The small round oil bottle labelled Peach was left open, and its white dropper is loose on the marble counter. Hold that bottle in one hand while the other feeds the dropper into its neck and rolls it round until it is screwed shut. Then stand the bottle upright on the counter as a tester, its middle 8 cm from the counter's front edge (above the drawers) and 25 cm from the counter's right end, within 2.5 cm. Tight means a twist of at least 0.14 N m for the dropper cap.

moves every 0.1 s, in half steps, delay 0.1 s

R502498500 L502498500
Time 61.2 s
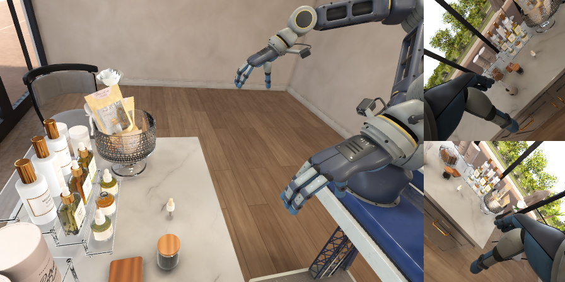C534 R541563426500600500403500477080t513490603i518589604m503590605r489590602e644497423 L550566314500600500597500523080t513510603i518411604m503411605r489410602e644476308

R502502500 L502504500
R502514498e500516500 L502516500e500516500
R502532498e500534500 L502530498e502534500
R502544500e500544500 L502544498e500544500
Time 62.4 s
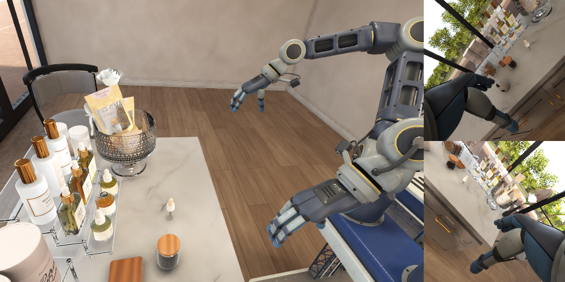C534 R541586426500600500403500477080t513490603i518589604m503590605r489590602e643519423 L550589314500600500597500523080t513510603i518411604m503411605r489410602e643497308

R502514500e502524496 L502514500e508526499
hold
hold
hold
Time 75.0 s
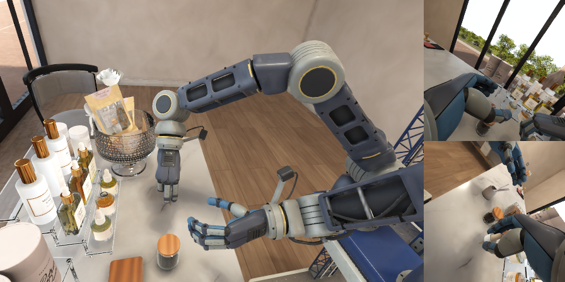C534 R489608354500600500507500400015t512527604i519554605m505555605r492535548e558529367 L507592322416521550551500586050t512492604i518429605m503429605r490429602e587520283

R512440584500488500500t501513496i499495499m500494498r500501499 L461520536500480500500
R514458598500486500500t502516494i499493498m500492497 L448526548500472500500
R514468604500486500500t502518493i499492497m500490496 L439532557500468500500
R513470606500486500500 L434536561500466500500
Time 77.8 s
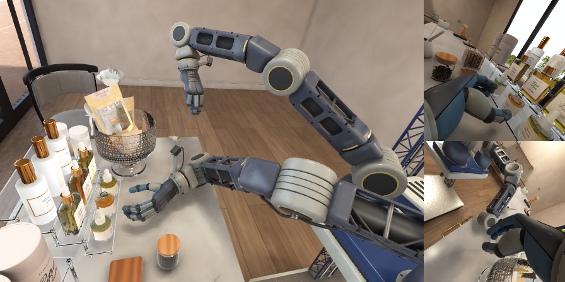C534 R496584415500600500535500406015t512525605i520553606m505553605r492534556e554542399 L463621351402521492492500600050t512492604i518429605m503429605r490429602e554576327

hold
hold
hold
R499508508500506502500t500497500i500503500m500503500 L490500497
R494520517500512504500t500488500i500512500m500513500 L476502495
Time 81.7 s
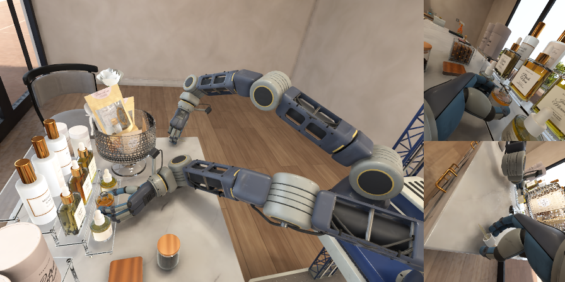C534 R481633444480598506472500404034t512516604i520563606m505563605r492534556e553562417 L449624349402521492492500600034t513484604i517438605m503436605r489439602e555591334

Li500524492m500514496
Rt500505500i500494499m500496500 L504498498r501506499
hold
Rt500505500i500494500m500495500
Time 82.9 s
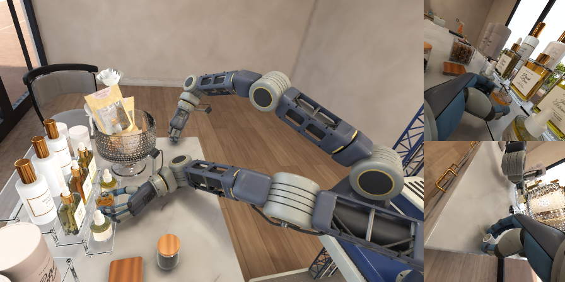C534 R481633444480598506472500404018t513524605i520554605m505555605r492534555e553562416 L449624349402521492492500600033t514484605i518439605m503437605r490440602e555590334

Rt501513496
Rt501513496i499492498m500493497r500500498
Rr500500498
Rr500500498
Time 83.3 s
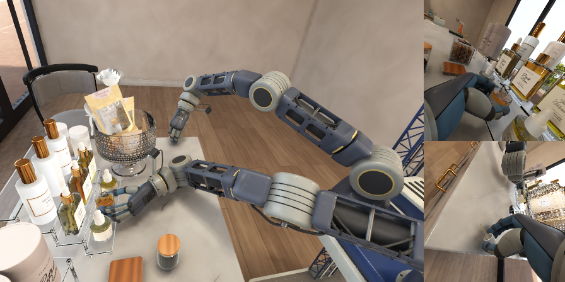C534 R481633444480598506472500404016t513525604i520554605m506555605r492534552e553562416 L449624349402521492492500600033t514484605i518439605m503437605r490440602e555590334

R502494498 L502496498t501463485i499521494m501512497
R502482498i499493498m499493498r500500498 L508484499t500466487i499519494m501511497r500505499
R502468498 L516472500t499468489i499517495m501510497r500504499
R507448495500498502500 L540464503t499470490i499516495
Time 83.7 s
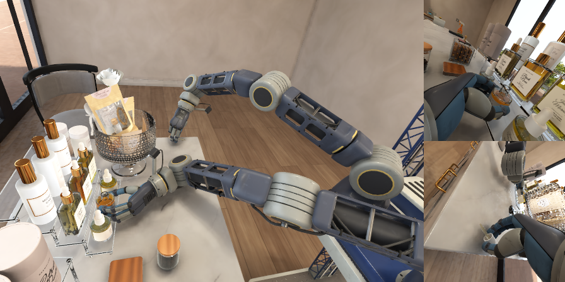C534 R481631444480598506472500404016t513525604i520554605m505555605r492534550e553561416 L450622349402521492492500600034t513484604i518439605m503437605r489439602e554586332

R514434486501494506500r500501498 L566466504t500471491i499515496m500509498
R529430463502482516500 L586468502500502500500t501472492
R543436441503472525500 L597472502500506500500i499514497
R553442430503466529500 L591478499500518500500r501504499
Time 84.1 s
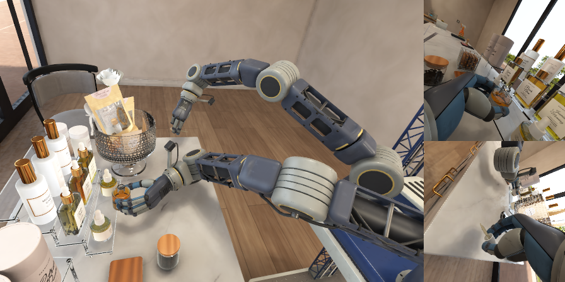C534 R484618438472596505481499402016t513525604i520554605m505555605r492535548e559544411 L464616350402521494494500600034t511485605i518439605m503437605r489439602e555568324

R553448430502464531500r500501499 L579482493500528500500t502467489i499516496m501510497r501505499
R548456433500464532500e546432473 L566486488502534500500t503464487i499518495m501511497e513432439
R542462439496466530500 L558490489502536500500t504463486i499519494m501512497
R532474453495472524500 L545492491500530500500t504462485i500520494
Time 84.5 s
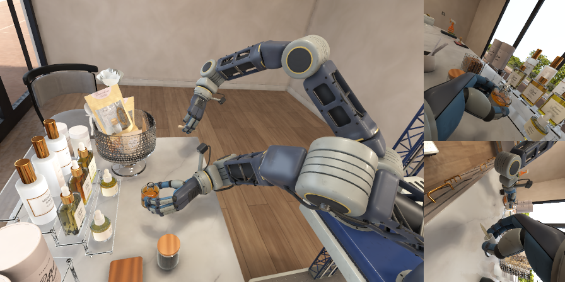C534 R494607423450587495507499400016t513525604i520554605m505555605r492536547e570529405 L480613350403520515515500599034t511485605i517439605m504437605r490439602e558553312

R524484469496478518500e537486525 L535494494500522500500
R519490474496482516500e554496557 L529494493500518500500t505460484i500523493m500514496
R517486474496482516500e562504570 L531494494500520500500
R520484468494478519500e563514576 L535492494500522500500t505461485i499522493m500515496r500505499
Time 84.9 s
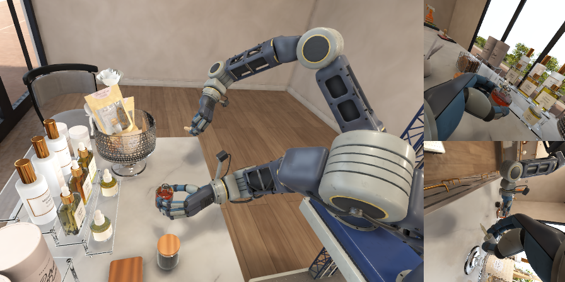C534 R498604416441579484523498403016t513525604i520554605m505555605r492536547e580527415 L487612349407521531532500595033t512485605i518440605m504437605r490439602e561546306

R520482464493474521500e561526578 L537492492500524500500t504465488i499520494m500513497
R521480462491472523500e557538577 L541490491500528500500t503470491i499516495m500511497r500504499
R521478456489468525500e551554581 L548490490500532500500t502474493i499514496m500510497r500503499
R522476454485466528500e541568581 L552490490500536500500t502477495i499513497m500509498
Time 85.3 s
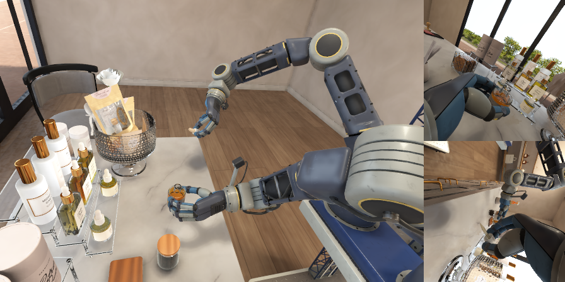C534 R502601408434568468542498409016t513525604i520554605m505555605r492536547e593534431 L496611348415521548549500587034t512485605i518440605m504438606r490440602e565539299

R520476452481464528500e527580574 L554490490500536500500t502478495i499511498m500508498r500502500
R518478454479464526500e512590564 L552490490500536500500t502476494i499512497
R515480456479464524500e500598554 L547492492500532500500t502469491i499515496m500510497
R513480455479466524500e489598543 L541492493500528500500t503465489i499519495m500512497r500503499
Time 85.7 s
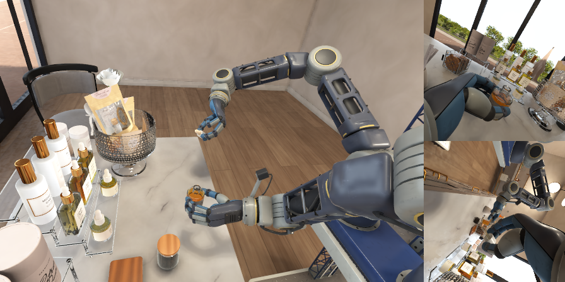C534 R506596397434548443564497423016t513525604i520554605m505555605r492536547e596553445 L507609347431521569570500571034t513486605i518440606m504438606r489440602e570533290

R514480453477466523500t500512497r500501500e478598532 L531494496500520500500t503461485i499521493m500513496r500504499
R514480453475464521500e467600520 L521494496500512502500
R511482455474464519500e455598509 L510496497500506502500t503463486
R509484457472464517500e448596498 L502498498500502500500t502465488i501520494m501512496
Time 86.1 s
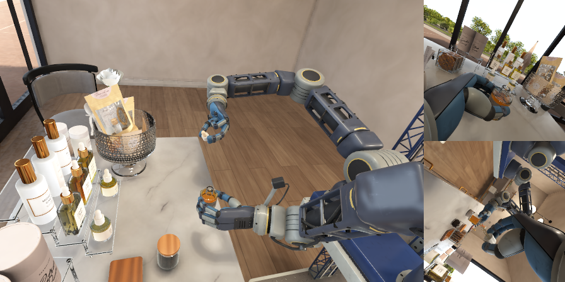C534 R508591387446527420582498443017t512525604i520553605m505554605r492536547e590574450 L513608346440521577579500561033t513485605i516440606m503438606r489441602e573532287

R507484457472464513500e445592487 Lt501467489i501518494
R505484456471466511500e436584476 Lt501470491i501516495m501510497r501502500
R505482456469466510500e435578468 Lt500475494i499513497m500509498e502502500
R505484454471464511500e435578458 Lt500478495i499511498m500508498r500501500
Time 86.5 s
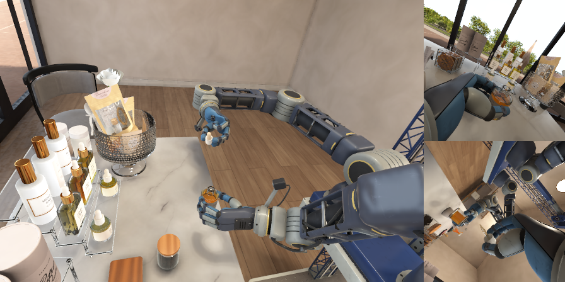C534 R510587377467503406594496467017t512525604i520553605m505554605r492537547e577592446 L513608346440521577579500561034t513486605i518440605m504438606r489440602e573532287

R506486448471466511500e432574449 Lt500480496i499510498m500507498
R505492440475470509500e438564446 Lt500481496i500510498
R506500430481478506500e451552452 Lt501476494i500512497m500508497
R507506426489488505500e466540462 Lt502469491i500516496m500510497r500503499
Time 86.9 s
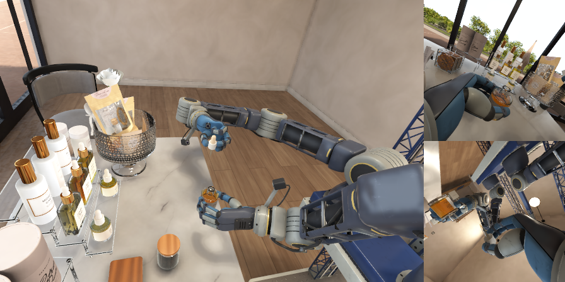C534 R511585366491483402600499491017t512525604i520553605m505554605r492537547e565605435 L513608346440521577579500561034t512486605i518440606m504438606r489440602e573532287

R507510428e477532471 Lt503464488i500519494m500512496r501504499
R505510438e483522478 Lt503462486i499520493m500513496
R504510452500500500500e486516482
R504506466e490510487 Lt503463487i499519494
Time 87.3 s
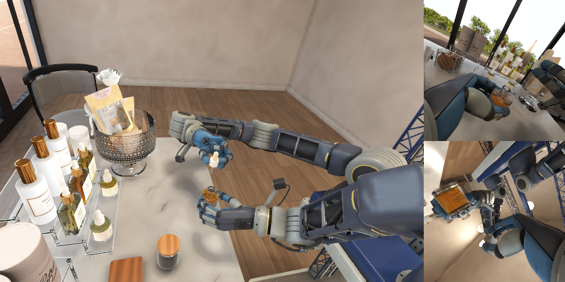C534 R512587352494479402600500494017t512525604i520553605m505554605r492537547e561611430 L513608346440521577579500561033t512486605i518441605m503439606r490440602e573532287

Lt503465488m501512496
R502498496 Lt502467489i500517495m501511497r500503500
Lt501470491i499515496m501510497r500502500
Lt501474494i499513497m500509498
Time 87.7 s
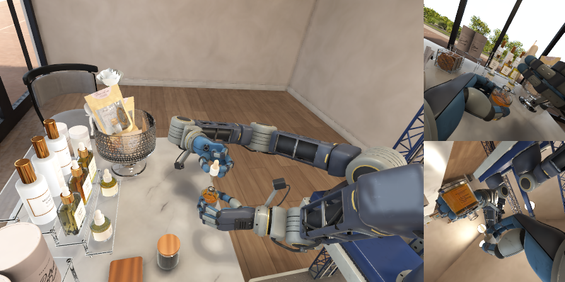C534 R512588348494479402600500494017t512525604i520553605m505554605r492537547e560611429 L513608346440521577579500561033t512486605i518441605m504438606r490440602e573531287

Lt501477495i500511498m500508498
Lt501479496i500510498
Lt501481496i500509498m500507498r500502500
R502500502 L502498502t501478495i500510497m500508498
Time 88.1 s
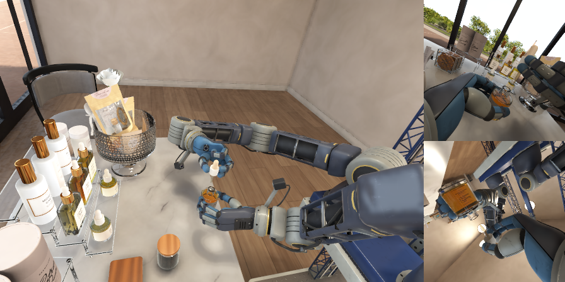C534 R512588348494479402600500494017t512525604i520553605m505554605r492537547e560611429 L513608346440521577579500561034t511486605i518440606m503438606r489440602e573531287

Lt502474494i500512497
Rt502513496 Lt502469491i499515496m500510497r500504499
Lt503465488i499518495m500512496
hold
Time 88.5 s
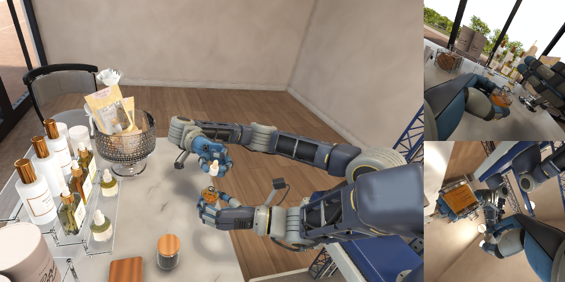C534 R512588349494479402600500494016t512525604i520553605m505554605r492537547e561611429 L513608346440521577579500561034t511486605i518440605m503438606r489440602e573532287

R504500498496500498500 Lt503466489
R504506497493500493500 Lt503467489
R505510495491500491500 L502496498498500500500t502469490i499517495
R505510495493500493500 L502496498498500498500t502471492i499515496m501510497
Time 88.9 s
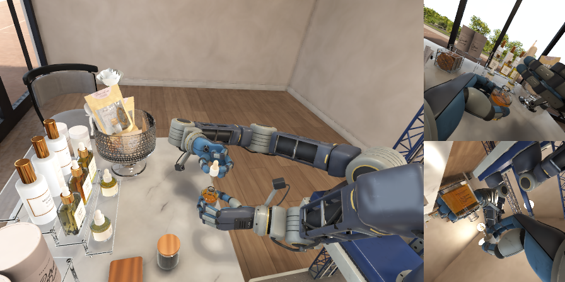C534 R513589348493476403600497494016t512525604i520553605m505554605r492537547e561615429 L513608346440521577579500561033t512485605i518440606m503438606r489440602e573531287

R504508497495500495500 Lt502473492i499514496r500503499
R502508498 Lt502474493
R502510500 Lt501475494i500513497m500509498
R502510500e501514494 Lr501502500
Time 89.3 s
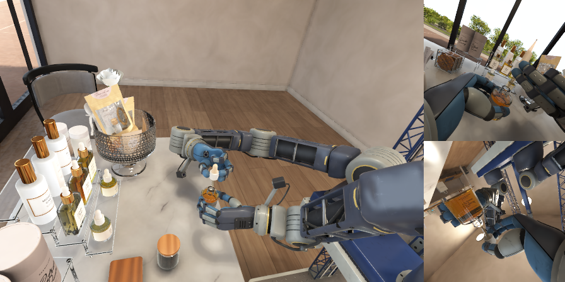C534 R513591348493473404600493494016t512525604i520553605m505554605r492537547e562617428 L513608346441522577579500561034t512486605i517440605m503438606r489441602e573531287

R502508500
R504506498 Lt501475494i500512497
hold
R502500500
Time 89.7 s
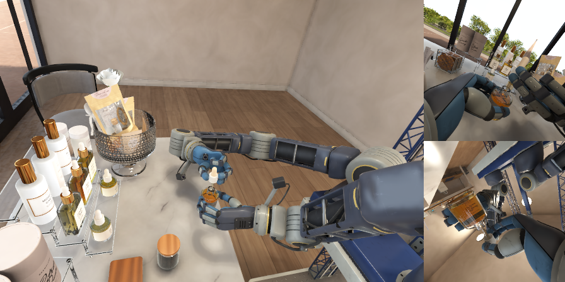C534 R513593348493473404600493494016t512525604i520553605m505554605r492537547e562619428 L513608346441522577579500561034t511486605i518440606m503438606r489440602e573531287

Lt502474493i499513497m501509497
hold
Lt502472492i499514496m500510496r500503499
R502504498 Lt503469491i499516496
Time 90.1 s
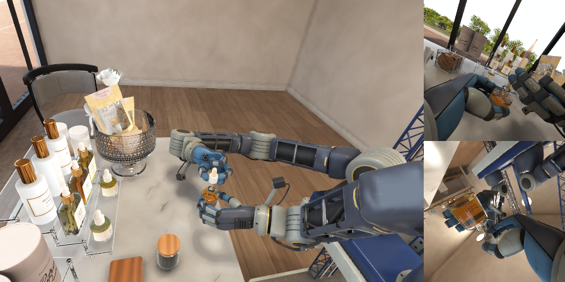C534 R513593348493473404600493494016t512525604i520553605m505554605r492537547e562619428 L513608346441522577579500561034t512486605i518440606m504438606r490440602e573531287

R502512498 L502498500498500500500t503468490i499516495m500511496
R500518500e501520492 Lt503467489i499517495
R500520500e501524490
R502520498e503520492 Lt503467489
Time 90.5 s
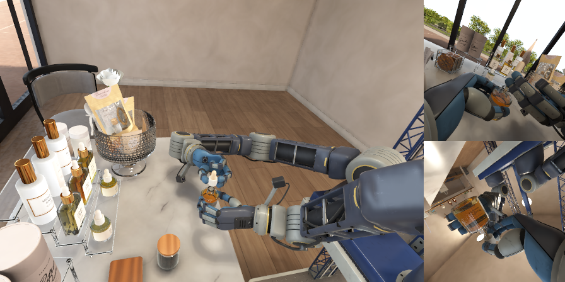C534 R513596348493473404600493494016t512525604i520553605m505554605r492537547e562623427 L513608346441523577579500561033t512485605i517440605m503438606r489440602e574531287

R502516500e503516492
R502512500e501512494 Lt503469490m500511497r501504499
R502504496e498504496 Lt503470491i500516496
R504500497 Lt503471492i500515496m500510497r500503499
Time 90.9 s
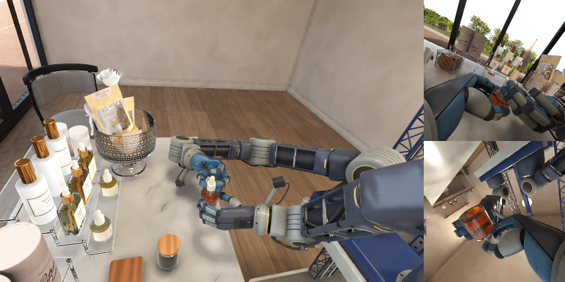C534 R512600348493473404600493494016t512525604i520553605m505554605r492537547e563625426 L513608346441523577579500561033t512485605i517440605m503439606r489441602e574531287

R506500499 Lt502472492
Lt502473493i500514496
R504500502 Lt502474493m501509497
R503500504
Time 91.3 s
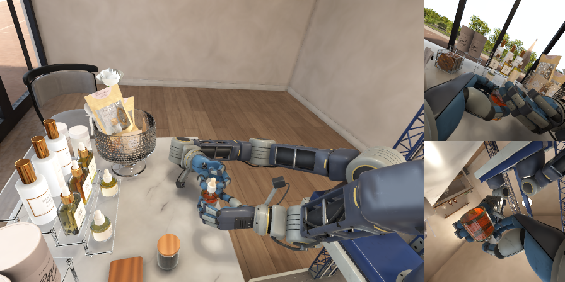C534 R513600348493473404600493494016t512524604i520553605m505554605r492537547e563625426 L513608346441523577579500561034t512486605i518440605m503439606r489441602e573531287

R502500504
R500500502 Lt502472492m500509497
R498500500 Lt503471492i499515496m500510497
R498500498
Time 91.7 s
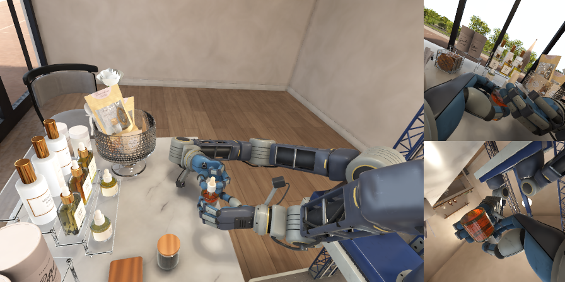C534 R513601348493473404600493494016t512524604i520553605m505554605r492537547e563625426 L513608346441523577579500561034t512486605i518441605m503439606r489441602e573531287

R500500496
hold
R504500498
hold
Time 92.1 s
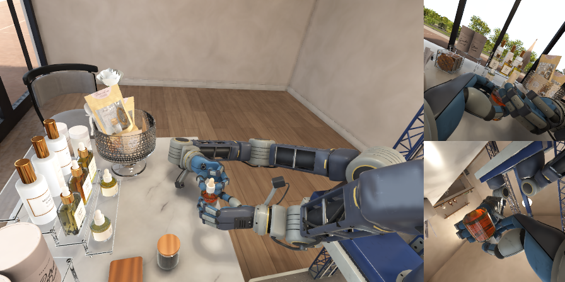C534 R512601348493473404600493494016t512525604i520553605m505554605r492537547e563626425 L513608346441523577579500561033t513486605i517440605m503439606r489441601e574530287

R504502500
hold
hold
hold
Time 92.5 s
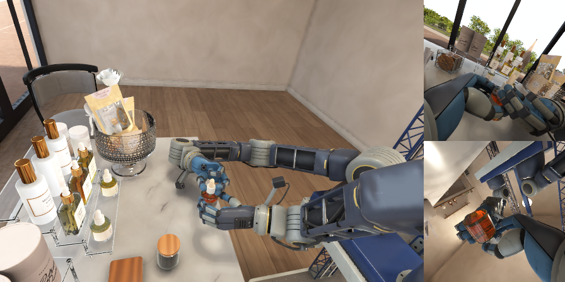C534 R513602348493473404600493494016t512525604i520553605m505554605r492537547e563626425 L513608346441523577579500561033t513486605i517440605m503439606r489441601e574530287

Rt501508498i499496499m500496498
Rt500501500i500499500m500499500
Rt500498500i500502500m500502500
Rt500496500i500504500m500504500
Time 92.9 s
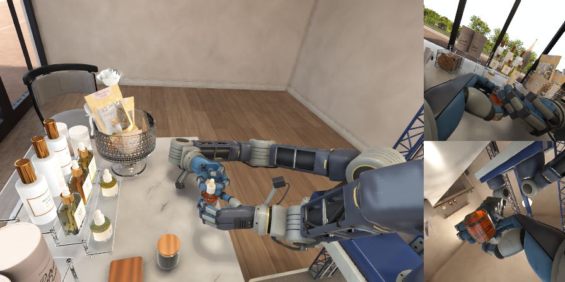C534 R513602348493473404600493494018t512523604i520554605m505555605r492537547e563626425 L513608346441523577579500561033t513486605i517440605m503439606r489441601e574530287

Rt500493500i500509500m500508500r500499501
Rt500492500i500509500m500508500r500499504
Rt500495500
Rm500502500r500499504
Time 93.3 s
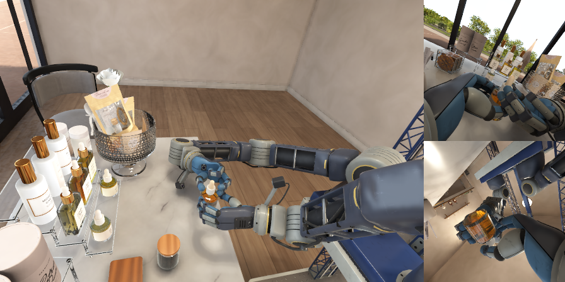C534 R513602348493473404600493494033t512516604i520562605m505562605r492536549e563626425 L513608346441523577579500561033t513486605i517440605m503439606r489441601e574530287

Rr500499504
Rr500499504
R502498500502500500500
R502496500508500499500r500499502
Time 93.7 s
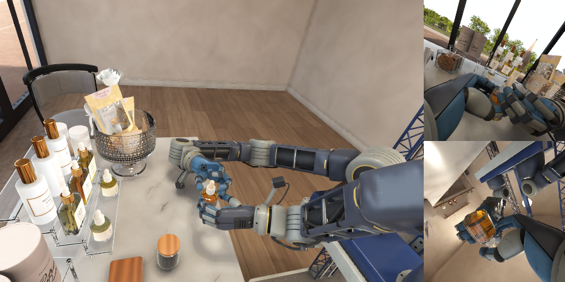C534 R513602348493473404600493494036t512515604i520564605m505563605r492534554e563626426 L513608346441523577579500561033t513486605i517440605m503439606r489441601e574530287

R502492500516498500500
R502488500528498501500
R502486500538498501500
R502484500544496499500
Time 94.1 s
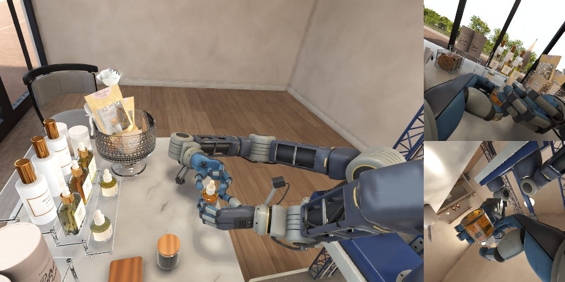C534 R513601348494489401600494494036t512515604i520564605m505563605r492534555e562616429 L513608346441523577579500561033t513486605i517440605m503439606r489441601e574530287

R502484500548496500500
R500484498550498502500
R502486498550498502500
R502488496550496500500
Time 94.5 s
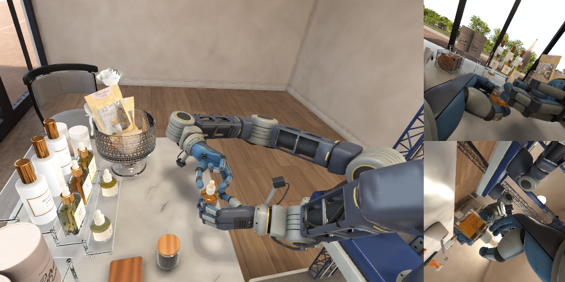C534 R512599348496524403600497495036t512515604i520564605m505563605r492534555e558597430 L513608346441523577579500561033t513486605i517440605m503439606r489441601e574531287

R502490496550496500500
R500492496550496502500e483422476
R500492496550496502500e483426470
R500494496550496500500e482430464
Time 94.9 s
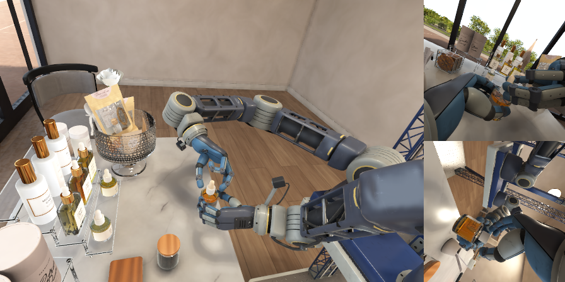C534 R512599348498558418600499497036t512515604i520564605m505563605r492534555e555580425 L513608346441523577579500561033t513486605i517440605m503439606r489441601e574531287

R503494494550496500500
R503496494550498502500
R501498494550498502500
R501500494550496502500
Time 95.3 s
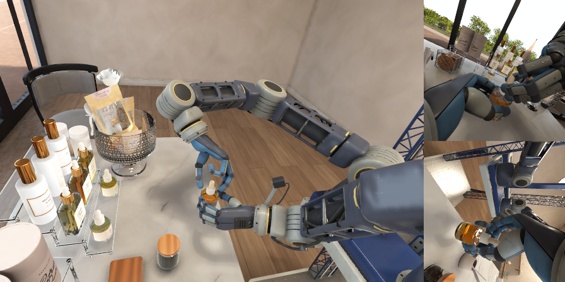C534 R512599348499584445600500499036t512515604i520564605m505563605r492534555e551566416 L513608346441523577579500561033t513486605i517440605m503439606r489441601e574531287

R503502494548496500500
R503504494546498502500e487454442
R503504494542498501500e491452441
R503504494538498501500
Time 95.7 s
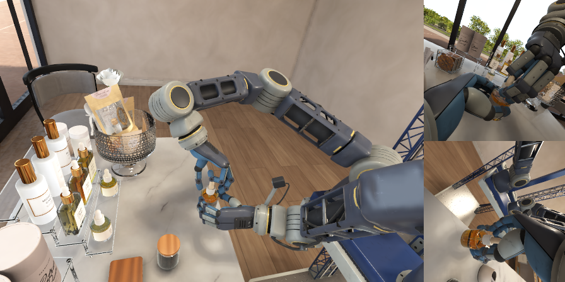C534 R512600348500597478600500501036t512515604i520564605m505563605r492534555e549555404 L513608346441523577579500561033t513486605i517440605m503439606r489441601e574531287

R502504496532498500500e494466449
R500504496522498501500
R502502496514498502500e499482474
hold
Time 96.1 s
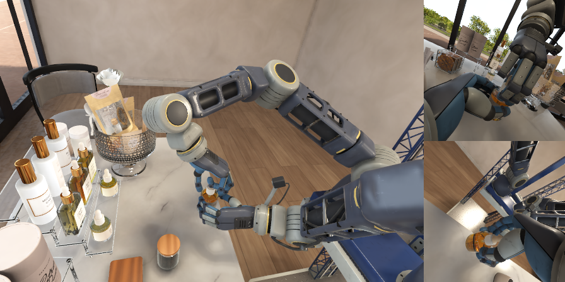C534 R512602348500600498600500503036t512515604i520564605m505563605r492534555e548550396 L513608346441523577579500561033t513486605i517440605m503439606r489441601e574530287

R502498500502500500500
R502498500
hold
hold
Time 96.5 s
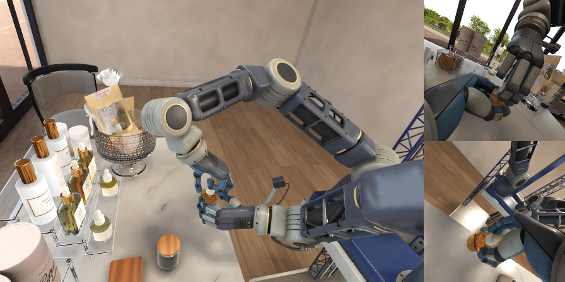C534 R512602348500600500600500503036t512515604i520564605m505563605r492534555e548549395 L513608346441523577579500561033t513486605i517440605m503439606r489441601e574530287

Rt501504500i500496500m500497500
Rm500496500
Rt501514497i500493499m500494498r500500499
Rt500504500i500495500m500495500r500500501
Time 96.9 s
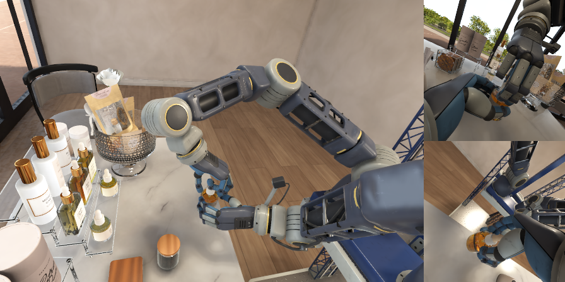C534 R512602347500600500600500503030t513518604i520561605m505561605r492534555e548549395 L513608346441523577579500561033t513486605i517440605m503439606r489441601e574530287

Rt500503500i500496500m500496500
Rt500495501i500497500m500497501r500500501
Rt500500501i500499500m500499500
Rt501516495i499492498m500493497r500500498
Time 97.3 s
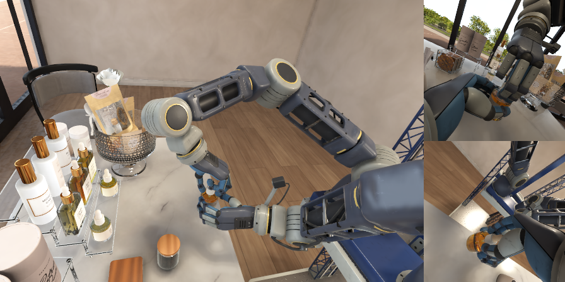C534 R512602347500600500600500503021t513522604i520556605m505556605r492534556e548549395 L513608346441523577579500561033t513486605i517440605m503439606r489441601e574530287

Rt500503500i500499500m500499500r500500499
Rt501514496i499493498m500492498r500500498
Rt503525489i498487495m499486494r500500498
Rt504532485i498484494m499483492
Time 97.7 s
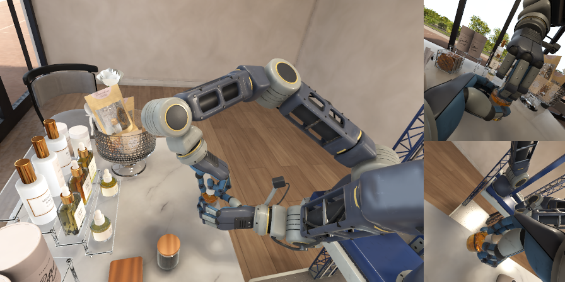C534 R512602347500600500600500503015t513526604i520553605m505554605r492534554e548549395 L513608346441523577579500561033t513486605i517440605m503439606r489442601e574530287

Rt503528487i498487495m499485493r500500498
R502498500500512500500t502523490i499489496m500486494r500500498
R502498500500528500500t501519493i499491498m501489496r500500498
R502498500500552500500t500515494i499493498m502491496r500500498
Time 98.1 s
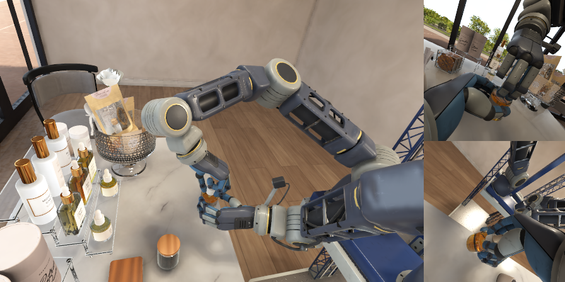C534 R512602348500600500600500497013t513527603i520552604m503553605r492534552e549549396 L513608346441523577579500561033t513486605i517440605m503439606r489442601e574530287

R504498500500572500500t500512496i499494498m502492497r500500498
R502500500500588500500t500508498i499496499m501494498r500500498
R502500500500598500500t500506498i499498499m500495498r500500498
R502498500500602502500t500505499i499499500r500501498
